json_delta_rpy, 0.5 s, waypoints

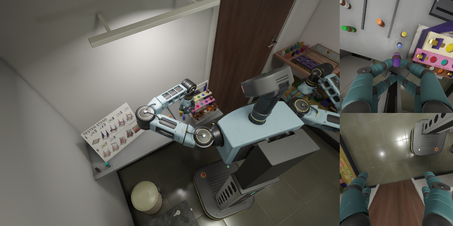R 193 -452 215, 0 0 -100, 2 100 0, 112, tips 19 -66 131, 19 66 131, -19 66 131, -19 -66 131. L 388 187 158, 1 3 -100, 47 -88 -3, 11, tips 19 14 130, 19 -14 130, -19 -6 128, -19 6 128. Base. Camera -241 421 1061, 58 -11 -81, -29 -95 -8

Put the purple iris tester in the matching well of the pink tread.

{"right": {"position": {"x": -0.1, "y": -0.5, "z": -0.3}, "rotation": {"roll": 0.1, "pitch": 0.0, "yaw": 0.0}, "thumb": {"thumb_x": 0.0, "thumb_y": 0.1, "thumb_z": 0.0}, "index": {"index_x": 0.0, "index_y": -0.1, "index_z": 0.0}, "middle": {"middle_x": 0.0, "middle_y": -0.1, "middle_z": 0.0}, "ring": {"ring_x": 0.0, "ring_y": 0.1, "ring_z": 0.0}}, "left": {"position": {"x": 41.7, "y": -143.8, "z": 4.0}, "rotation": {"roll": 0.4, "pitch": -0.5, "yaw": -27.6}, "grip": 0.00, "thumb": {"thumb_x": 0.0, "thumb_y": -7.2, "thumb_z": -2.8}, "index": {"index_x": 1.0, "index_y": 12.4, "index_z": -5.0}, "middle": {"middle_x": 0.0, "middle_y": 4.0, "middle_z": -1.8}, "ring": {"ring_x": 0.0, "ring_y": -4.7, "ring_z": -1.9}}}
